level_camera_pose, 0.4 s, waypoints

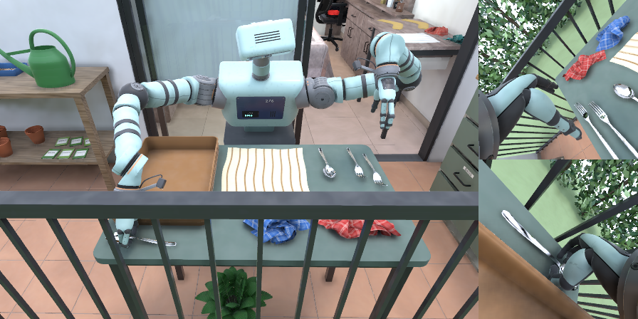R -299 639 524, -9 100 3, -9 2 -100, 9, tips 15 24 90, 15 55 91, 5 37 62. L 404 442 801, 0 100 0, 3 0 100, 81, tips 13 10 103, 18 -89 104, 3 -90 105. Base. Camera 1468, -1 59 81, 100 2 0
R425660381491600503491502400009t500500500i500500500m500500500 L601610450500600500503500600081t500500500i500500500m500500500 B500500500

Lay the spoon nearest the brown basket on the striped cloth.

R425659381491600503491502400002t500505500i501493500
